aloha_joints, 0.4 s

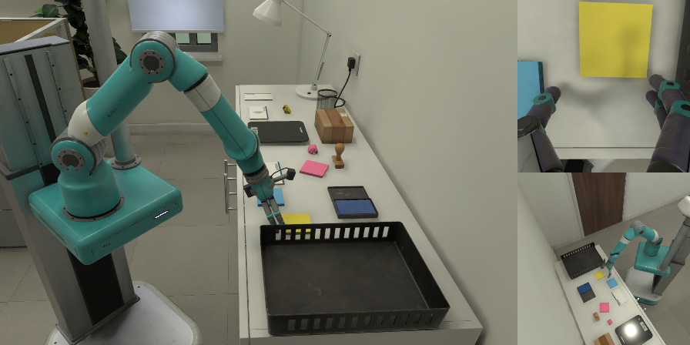R joints -42 37 110 -3 13 80, 403 314 827, 28 26 -92, 75 -66 5, 90, tips 0 -53 122, 10 52 123, -10 52 123. Torso joints 507. Camera 892 -314 1460, -56 63 -54, 75 67 1
[-0.740, 0.644, 1.912, -0.057, 0.221, 1.398, 0.85, 0.000, -0.053, 0.122, 0.010, 0.052, 0.123, -0.010, 0.052, 0.123, 0.507]

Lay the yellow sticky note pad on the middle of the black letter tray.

[-0.721, 0.720, 1.660, -0.089, 0.427, 1.309, 0.85, 0.000, -0.053, 0.122, 0.010, 0.052, 0.123, -0.010, 0.052, 0.123, 0.508]
